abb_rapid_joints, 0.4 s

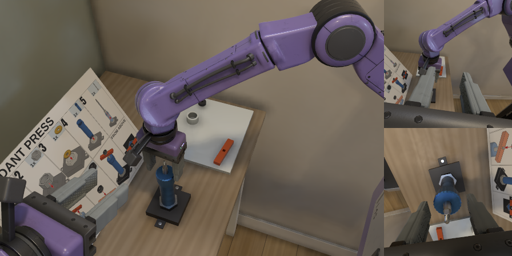R joints 132 -12 24 74 7 -68 136, 557 -27 170, 0 0 -100, 100 6 0, 60. L joints 158 50 20 94 45 -86 112, 496 198 440, 0 -95 -31, -100 0 0, 42. Torso joints 769. Base. Camera 256 383 871, 32 -58 -74, -88 -48 -1
T_ROB_R: MoveAbsJ [132.1,-11.9,23.6,74.5,7.0,-67.9,135.9], vmax, fine, tool0;
T_ROB_R: g_MoveTo 60.1;
T_ROB_L: MoveAbsJ [158.4,50.2,20.1,93.6,45.2,-86.5,112.2], vmax, fine, tool0;
T_ROB_L: g_MoveTo 41.8;
Set_torso [769.2];
Set_base [0.0,0.0,0.0];

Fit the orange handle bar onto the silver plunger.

T_ROB_R: MoveAbsJ [129.6,0.4,33.9,71.5,-2.4,-79.3,97.9], vmax, fine, tool0;
T_ROB_R: g_MoveTo 51.1;
T_ROB_L: MoveAbsJ [158.2,50.1,20.2,93.5,45.2,-86.4,112.1], vmax, fine, tool0;
